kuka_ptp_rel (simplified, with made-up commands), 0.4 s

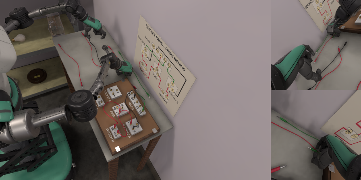R joints 112 14 -109 71 68 -56 73, 689 -3 4, 1 7 -100, 100 -5 1, 5, tips 18 32 106, 18 61 107, 6 44 74, -10 40 66, -22 40 60. L joints 89 53 -54 99 74 -79 15, 604 204 139, 0 0 -100, -90 43 0, 37, tips 15 -11 112, 15 -82 114, 7 -43 74, -10 -40 66, -21 -39 60. Torso joints 151. Base. Camera 312 -644 900, 35 46 -82, 87 -48 10

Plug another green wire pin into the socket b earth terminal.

R: PTP_REL {A1 -1.20, A2 -0.15, A3 -0.04, A4 -1.13, A5 -0.59, A6 1.39, A7 -0.40}
R: GRIP(5.1)
L: PTP_REL {A1 0.01, A2 -0.06, A3 -0.02, A4 -0.08, A5 -0.02, A6 0.00, A7 -0.02}
